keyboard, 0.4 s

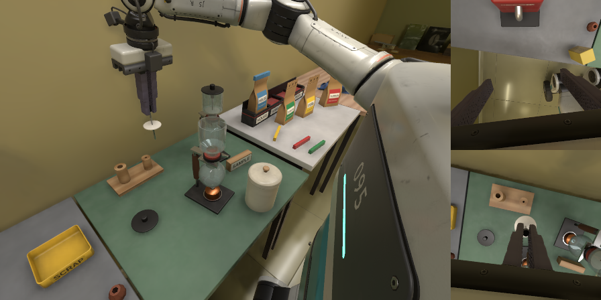R -199 264 518, -13 99 10, 61 0 79, 10. L -247 277 -92, 0 100 0, 43 0 90, 128. Base. Camera 523, 2 61 79, 100 -4 0

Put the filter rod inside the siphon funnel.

R> d58 r63 s28 q4 x10
